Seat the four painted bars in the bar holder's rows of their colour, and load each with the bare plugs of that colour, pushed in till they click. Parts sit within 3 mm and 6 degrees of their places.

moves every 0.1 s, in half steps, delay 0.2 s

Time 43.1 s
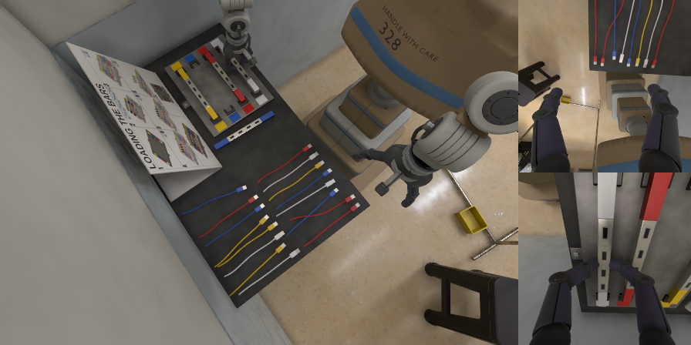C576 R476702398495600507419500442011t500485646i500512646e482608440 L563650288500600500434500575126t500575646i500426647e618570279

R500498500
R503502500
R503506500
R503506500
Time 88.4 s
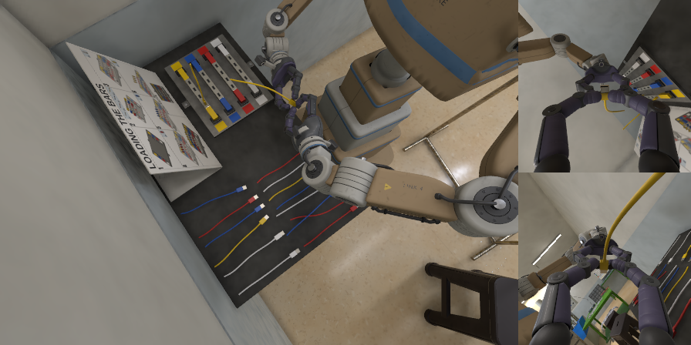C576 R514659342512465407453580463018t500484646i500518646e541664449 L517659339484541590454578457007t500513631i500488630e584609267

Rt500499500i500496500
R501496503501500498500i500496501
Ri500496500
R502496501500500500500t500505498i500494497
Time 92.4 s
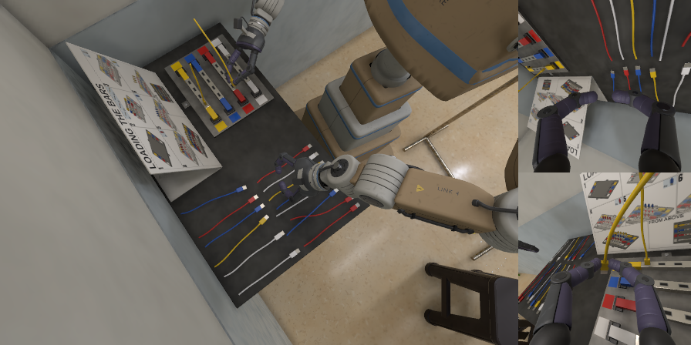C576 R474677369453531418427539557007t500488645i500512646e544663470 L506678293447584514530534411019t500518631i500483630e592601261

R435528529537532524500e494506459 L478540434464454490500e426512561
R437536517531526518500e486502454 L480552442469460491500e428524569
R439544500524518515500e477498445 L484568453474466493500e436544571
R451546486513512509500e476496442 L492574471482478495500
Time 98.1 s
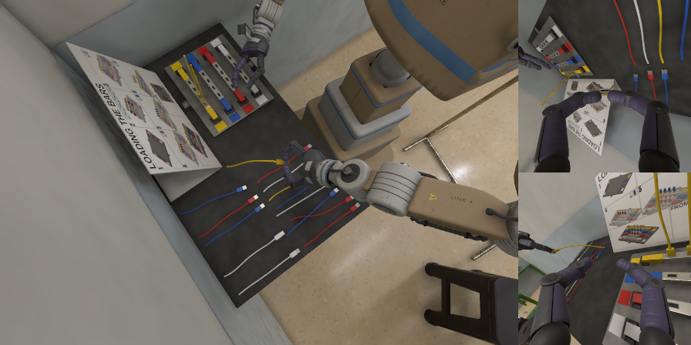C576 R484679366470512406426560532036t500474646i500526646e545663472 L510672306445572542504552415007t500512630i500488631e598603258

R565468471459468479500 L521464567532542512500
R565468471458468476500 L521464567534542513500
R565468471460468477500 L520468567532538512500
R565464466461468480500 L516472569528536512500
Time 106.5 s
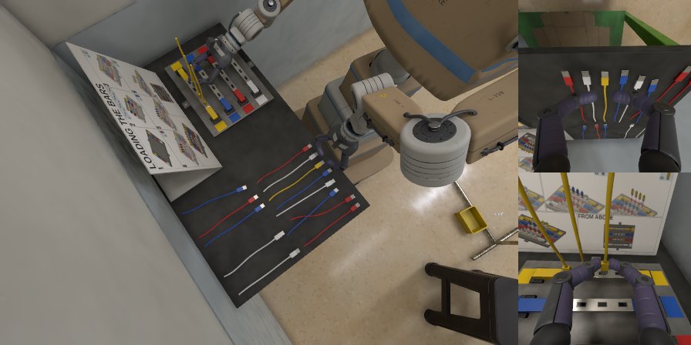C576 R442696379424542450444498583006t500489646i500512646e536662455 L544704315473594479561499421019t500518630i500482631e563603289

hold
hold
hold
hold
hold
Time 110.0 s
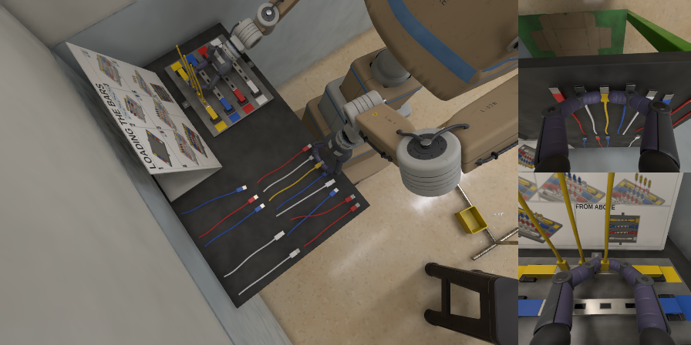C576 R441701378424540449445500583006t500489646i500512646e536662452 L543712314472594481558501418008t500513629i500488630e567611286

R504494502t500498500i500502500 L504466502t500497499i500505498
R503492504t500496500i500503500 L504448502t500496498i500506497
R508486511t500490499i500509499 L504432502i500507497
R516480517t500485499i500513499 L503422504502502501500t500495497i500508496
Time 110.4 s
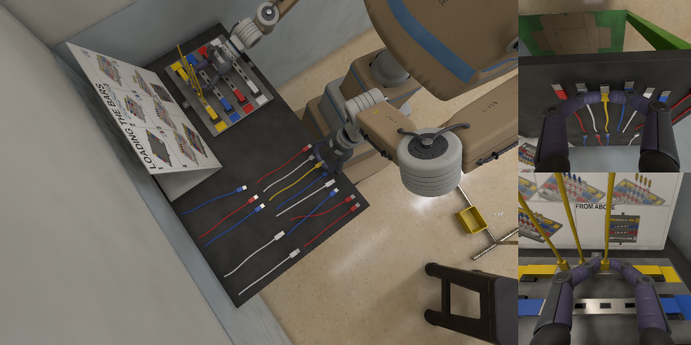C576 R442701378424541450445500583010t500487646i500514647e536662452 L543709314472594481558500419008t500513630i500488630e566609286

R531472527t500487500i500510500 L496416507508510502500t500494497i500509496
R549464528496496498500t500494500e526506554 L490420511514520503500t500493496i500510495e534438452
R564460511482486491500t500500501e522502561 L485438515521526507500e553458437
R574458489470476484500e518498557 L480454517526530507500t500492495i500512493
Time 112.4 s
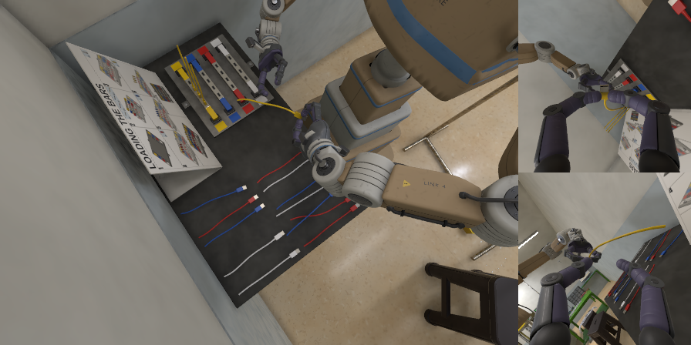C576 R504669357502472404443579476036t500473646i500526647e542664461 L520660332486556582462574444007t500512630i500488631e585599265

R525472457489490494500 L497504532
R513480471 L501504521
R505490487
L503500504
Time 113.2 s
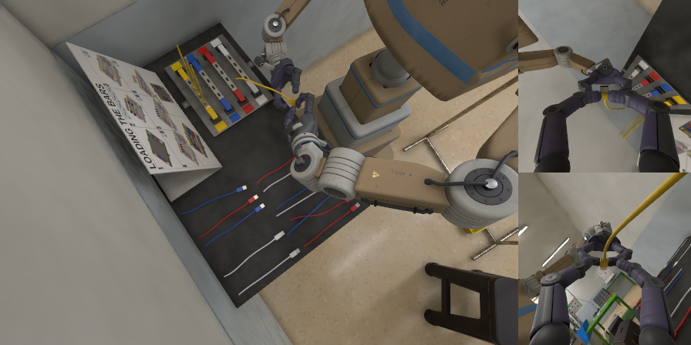C576 R514661345512457411455578456036t500473646i500526647e539663448 L517660340495547588454578456007t500512630i500488631e578603271

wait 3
R504496497495506497500t500506500i500495500
R506494492489510494500
R510494489487512495500t500506500i500495500
R508494493490510497500t500506500i500495500
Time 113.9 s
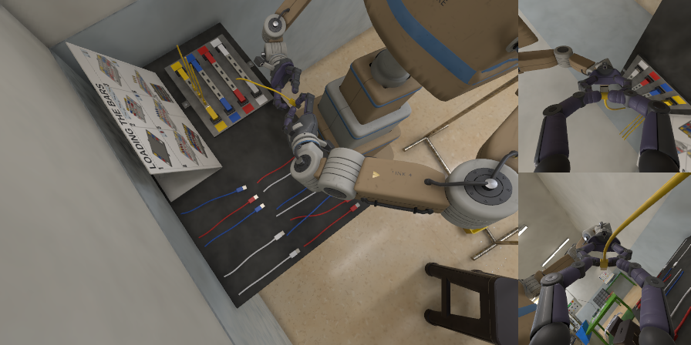C576 R514661345510456411455578456034t500474646i500525647e540663447 L517660340495547588454578456007t500512630i500488631e578603271

R504496497495504497500t500506500i500495500
Rt500506500i500495500
R502498501t500506500i500495500
Rt500506500i500495500
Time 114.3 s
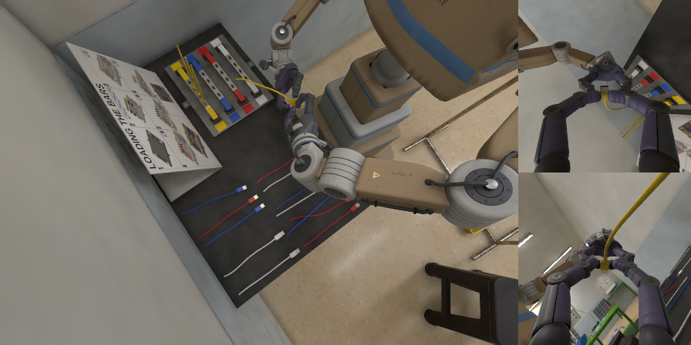C576 R515660343503449414454576454018t500484646i500518647e544665444 L517660340495547588454578456007t500512630i500488631e578603271

Rt500501499i500495500
Rt500500499i500495500
Rt500508497i500492497
Rt500519492i500479489
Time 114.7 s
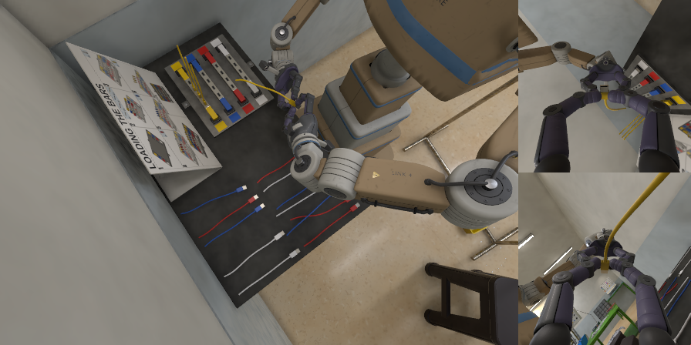C576 R515660343503449414454576453011t500486647i500514647e544665444 L517660340495547588455578456007t500512630i500488631e578603271

Rt500528486i500468480
Rt500528484i500465477
hold
Ri500465478 Lt500496498i500507496
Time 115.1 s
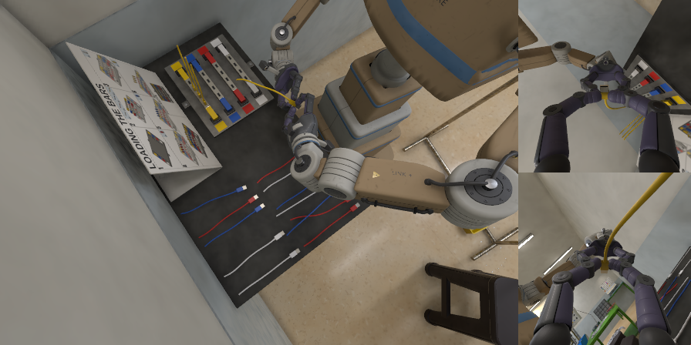C576 R515660343503449414454576453007t500488646i500512646e544665444 L517660340495547588455578456007t500512630i500488631e578603271

Lt500499499i500502499
Lt500501500i500499500
Lt500504500i500496500
Lt500506500i500493500
Li500495500
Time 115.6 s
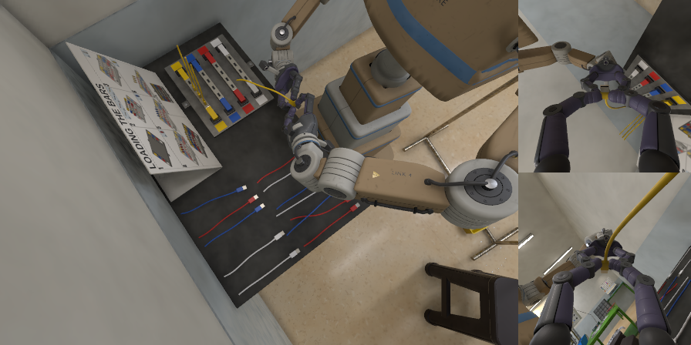C576 R515660343503449414454576453006t500489646i500512646e544665444 L517660340495547588454578456008t500513630i500488631e578603271

Lt500502500
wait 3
R502498505 L502496501
R502502514 L502494496
R496508525504504502500 L501492489
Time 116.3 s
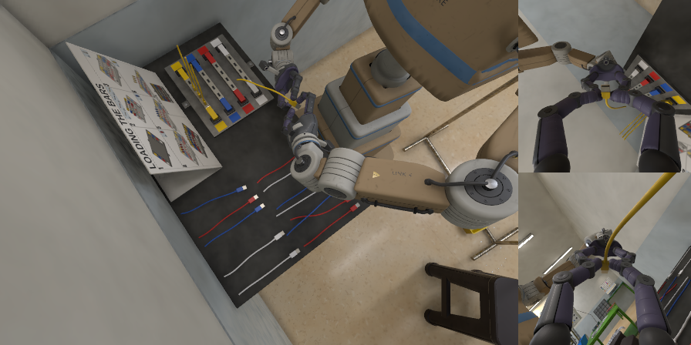C576 R515660343503449414454576453006t500489646i500512646e544665444 L517660340495547588454578456019t500518630i500483631e578603271

R476518542512510506500 L500490475497496501500
R454524557525518513500 L493490461492492503500
R439522561536524517500e510502573 L481506454482480504500
R430520556542528519500e506498571 L469526452472470506500
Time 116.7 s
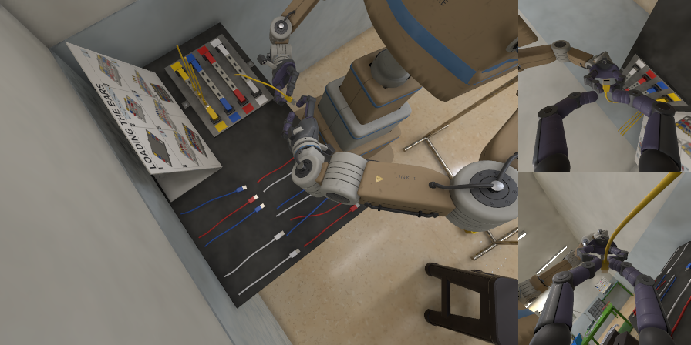C576 R511664349500455411450577461006t500489646i500512646e545665449 L517658335493548588455577455019t500518630i500483631e579602270

R426518552544528520500 L461534453467464508500
R423518552544530520500 L459536454465462507500e508486493
R426516552544530520500 L459536454465462507500
R429518551544530520500 L460536455465462507500
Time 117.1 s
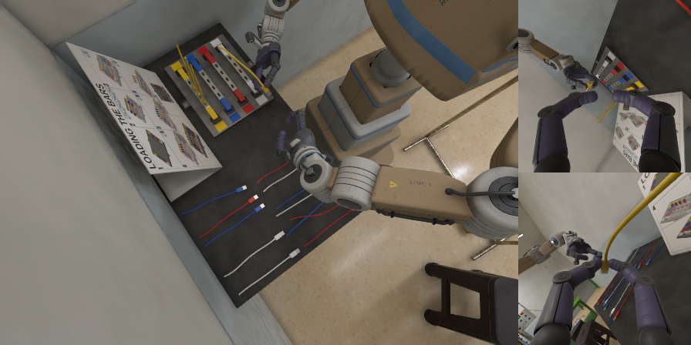C576 R493670362484486402433574501006t500489646i500512646e547665466 L508666323470565570466562429019t500518630i500483631e583598267

R428518548544530520500 L462538456465462507500
R428518548544530520500t500526486i500464477 L460538456465464507500
R428518548545530521500 L460538456465464507500
R425518549545530521500 L458540455465462507500
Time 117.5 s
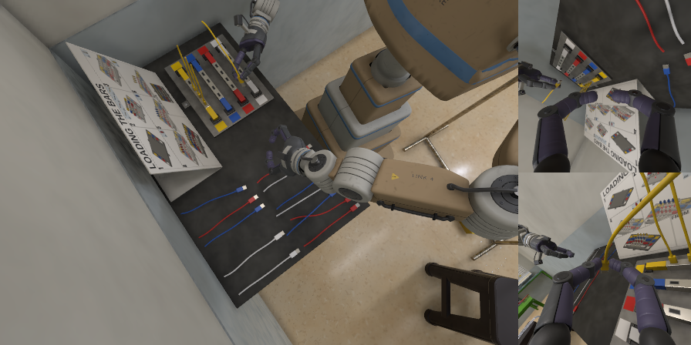C576 R479674371466510406427560533006t500489646i500512646e546663472 L500673314454576546483543411019t500518630i500483631e583598267

R426518547545530521500 L458540455464460508500
R429520546545530521500 L459542458464462508500
R427520545544530520500 L460548459467464508500
R427526541542530519500 L463558463469466507500e451538565
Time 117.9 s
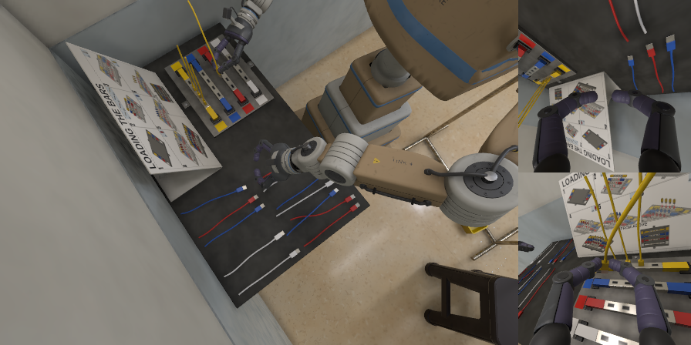C576 R460680383442533426431529567006t500489646i500512646e543661473 L489683302442581508510517402019t500518630i500483631e574601274

R429534524535524518500 L474566473477474506500
R436544505527518514500 L484568483485484503500
R446544487514512507500 L495560493492492503500
R459542479507506504500 L499550497
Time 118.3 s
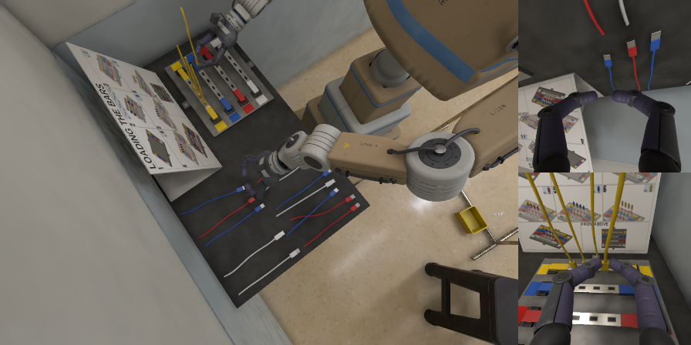C576 R444688389426541446442502581006t500489646i500512646e539662466 L482697295440578484527501404019t500518630i500483631e567610285

R473532479 L502534501
R485520485 L504520502
R496508491
R500500496 L504500500
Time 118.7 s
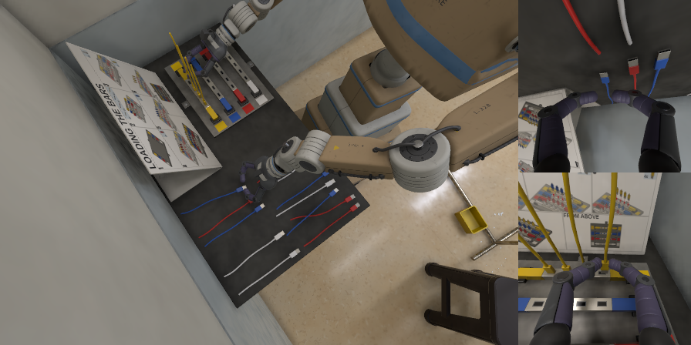C576 R437695386424542450444499583006t500489646i500512646e535661459 L481705295439578482528500404019t500518630i500483631e566616289

hold
hold
hold
hold
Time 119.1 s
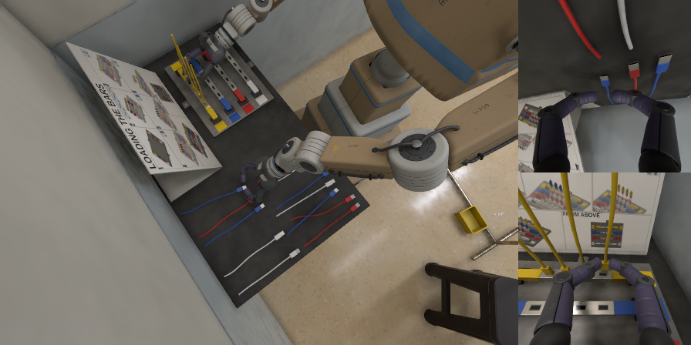C576 R437696385424542450444499583006t500489646i500512646e534661457 L482706295439578482528500404019t500518630i500483631e566617289

hold
R503496499
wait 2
L502498501
R503498499 L500500500500502500500
R505500498501498503500 L500506500
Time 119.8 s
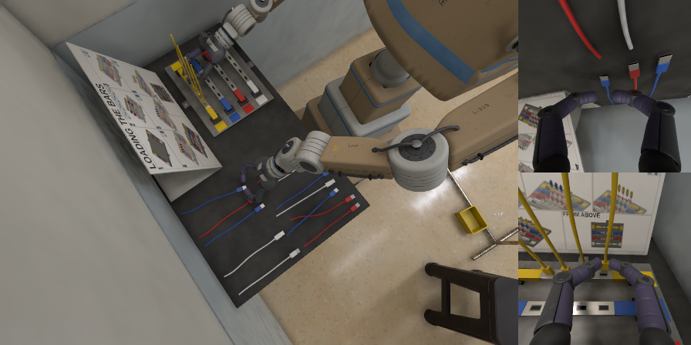C576 R437696385424542450444499583006t500489646i500512646e534661457 L482706295439578482528500404019t500518630i500483631e566617289

R505502498 L499514497498506499500
R503504499 L497520496498508499500
R503504499 L497520496
R502504501 L498516499
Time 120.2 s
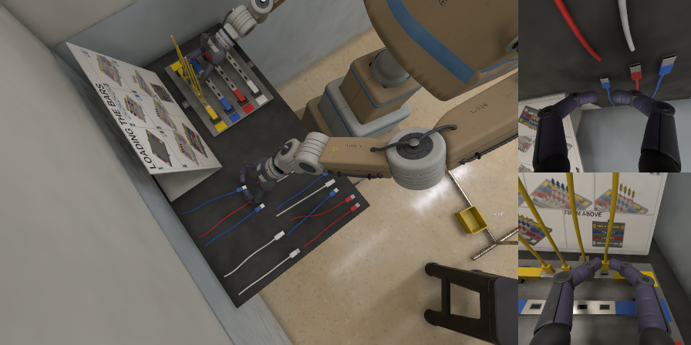C576 R437697385424541449443498582006t500489646i500512646e534661457 L481708295439578483526500403019t500518630i500483631e566618291

R502506501 L503510499
R503504499 L503504499
hold
R504502500
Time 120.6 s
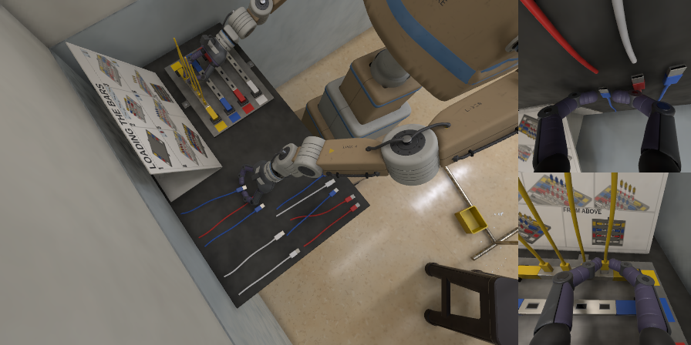C576 R437698385424541449443498582006t500489646i500512646e534661456 L480712294439578484524499403019t500518630i500483631e566622293

Re491494500
Li500500499
R502500501
hold
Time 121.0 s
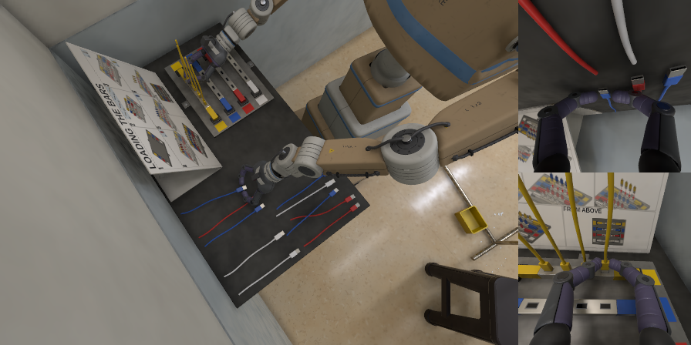C576 R437699385424541449443498582006t500489646i500512646e534661456 L480712294439578484524499403019t500518630i500483631e566622294

Lt500499500
hold
Lt500495500i500505500
R503504499 L502502501t500495500
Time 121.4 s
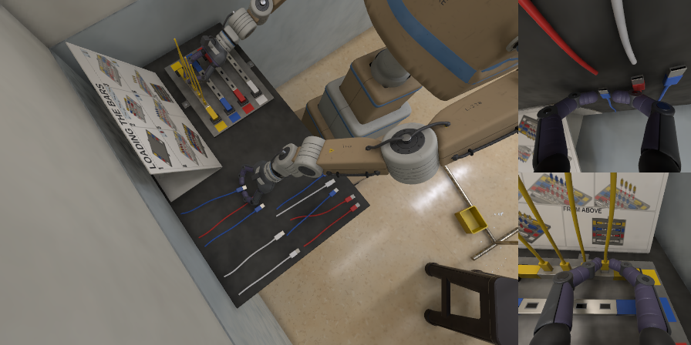C576 R437699385424541449443498582006t500489646i500512646e534660457 L480712294439578484524499403018t500518630i500483630e566622294

R503508499
R502512501 L504502500t500497500i500505500
R504512502 Lt500499499i500504498
R504514502 Lt500495496i500510494
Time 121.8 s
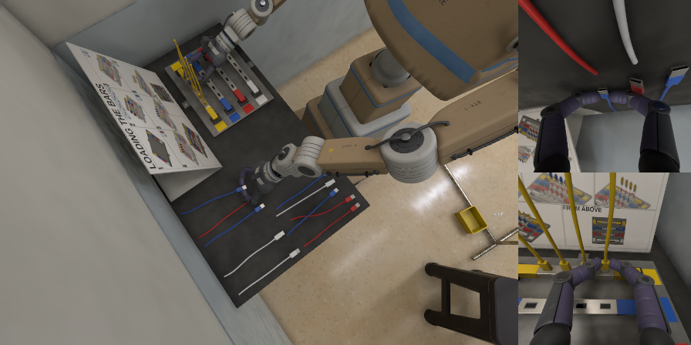C576 R437700385424541449443498582006t500489646i500512646e534660456 L480712294439578484524499403010t500513630i500487630e566622294

R504516500 Lt500491493i500516489
R503508499 L504500500i500516490
Lt500490494i500517491
hold
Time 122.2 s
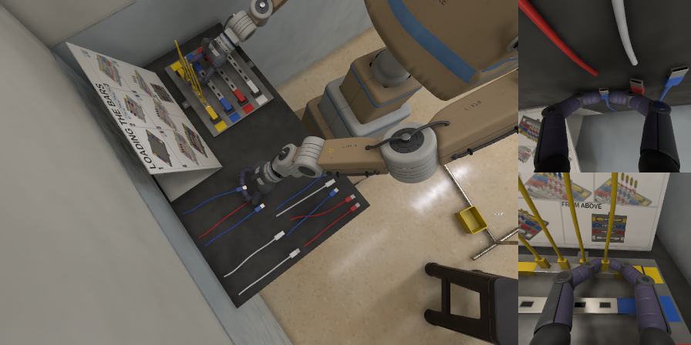C576 R437701385424540449443498582006t500489646i500512646e534660455 L480712294439578484524499403008t500513629i500488630e566623294

hold
hold
R503502499t500515493i500478489 L504494500
R504496502t500501499i500497499 L504486500
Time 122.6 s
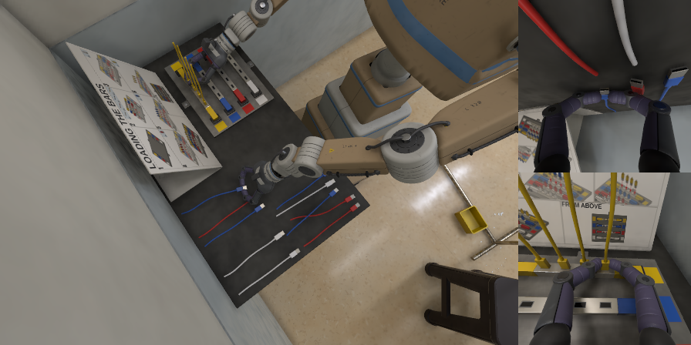C576 R437701385424540449443498582006t500489646i500513646e534660455 L480712294439578484524499403008t500513629i500488630e566623294

R504494502t500498500i500502500 L504470500t500491494i500514491
R503494504t500496500i500503500 L504454500t500494497i500509495
R507488508t500490500i500508500 L506438501t500496497i500507496e497454476
R516480517t500484500i500514500 L508430502502502501500t500495497i500508496
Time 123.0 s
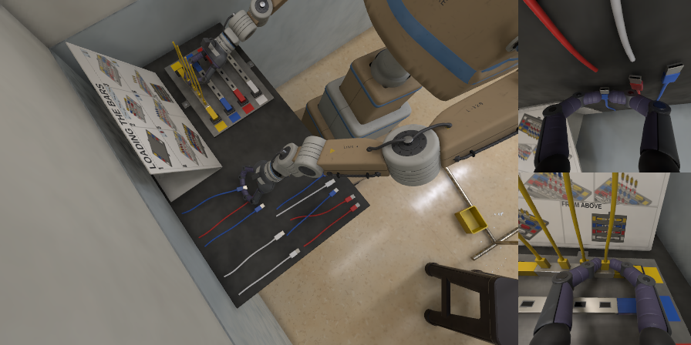C576 R437701385424541449443498582011t500487646i500515647e534660456 L480709294439578484524499403008t500513630i500488630e566618290

R534470526498498499500t500486500i500510500 L512428506504504500500t500494496i500510494
R549462528496496498500t500492500 L519428512509508500500t500492495i500511493
R565458509484488492500t500499500i500501500 L528432524518514500500t500491495i500513492
R575458485470478484500t500502500 L538440531526520502500t500490494i500515491
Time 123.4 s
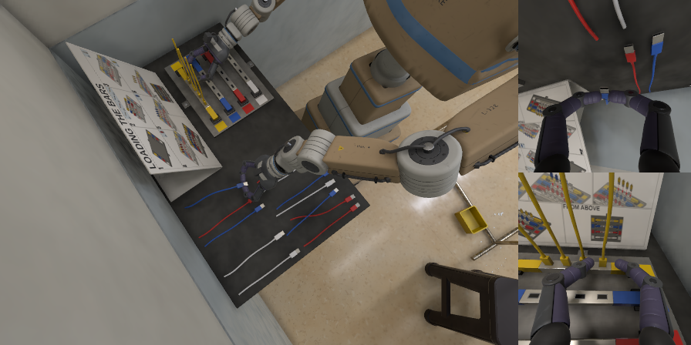C576 R442697389425542448443499582037t500472646i500526647e539662464 L482695295438578487522501403008t500513630i500488630e568608282

R578460466462470478500e507492539 L541450537530524502500t500489493i500516489
R577462461458468476500e498490530 L544456541532528503500
R578466459458468476500 L545458544534528504500t500488493i500518489
R577466457458466476500 L546460542536528505500e547494461
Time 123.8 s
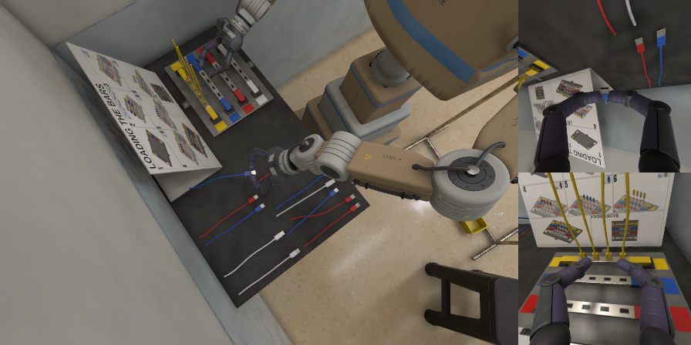C576 R455690386437538433434518573037t500473646i500526647e542662471 L489685302437577506511516402008t500513630i500488630e576603273

R576466458458466476500 L546462542536528505500
R576466458458468476500 L545462544535528502500
R577466456458468476500 L545460544534530504500
R574466457457468478500 L545462544534530504500
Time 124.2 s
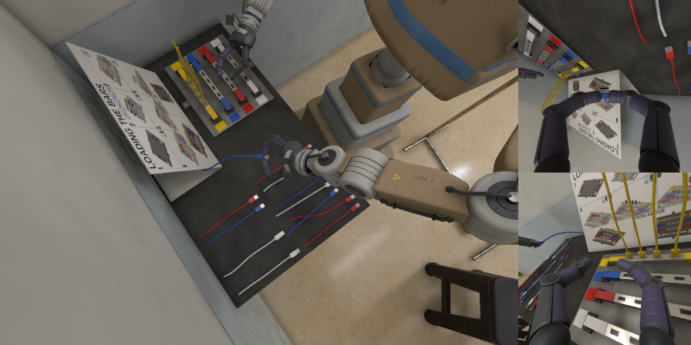C576 R471683377460524412426548547036t500473646i500526647e543661474 L498676311439571536491539408007t500513630i500488631e586601265

R577466457457468478500 L545462544536528505500
R577468456458468476500 L545462544536528505500
R575466456458468476500 L545464544534528504500
R575466456457468478500 L542464545534528504500
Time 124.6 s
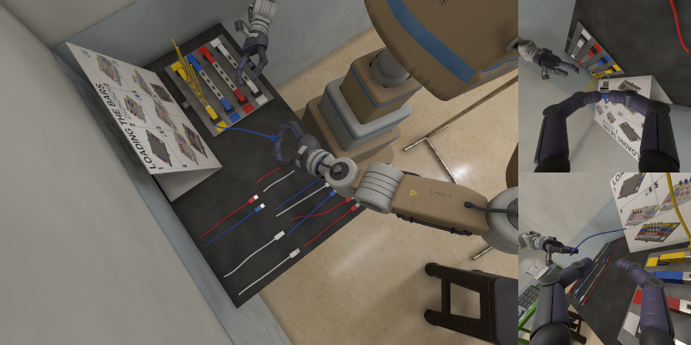C576 R490675366486497401430571508036t500473646i500526647e543663468 L508667322448555565471561426007t500513630i500488631e594604260

R575468456459468479500 L539468547532526503500
R572466452462470478500 L532472551530524502500
R559464447473476483500 L518484548520518501500
R542466445480484490500 L504494540511510501500t500490493i500516490
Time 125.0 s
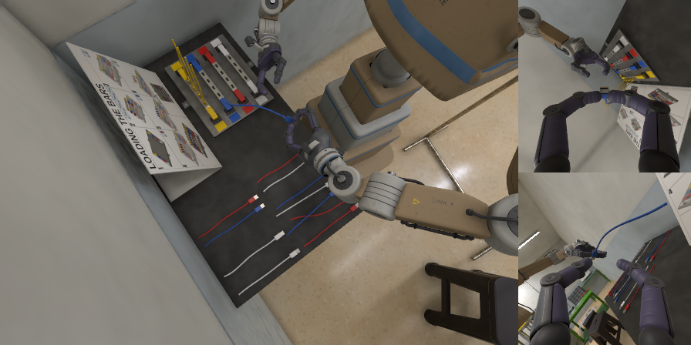C576 R504668358503472404443578475036t500473646i500526647e542664460 L516661331459539583459573446007t500513630i500488631e596607260

R523474456 L499500529t500493495i500511494
R510482472496498498500 L498502517502500501500t500494496i500509495
R506488488
hold
